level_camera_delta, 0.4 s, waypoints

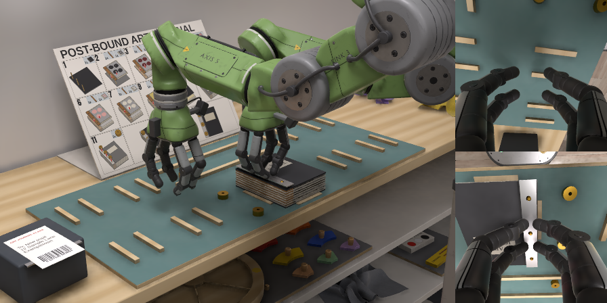R 60 558 1259, 0 100 0, -75 0 -67, 4, tips 19 -10 146, 18 10 145, -18 10 146, -18 -12 146. L -108 540 1170, 0 100 1, 74 0 -67, 32, tips 18 24 147, 18 -24 147, -18 -24 147, -18 24 147. Base. Camera 626, -1 38 92, 100 2 0

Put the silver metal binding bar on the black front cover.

R500503500500500500496t500505498i500491496m500492496r500511496 L500500500500500500499t500500500i500500500m500500500r500499500 B500500500
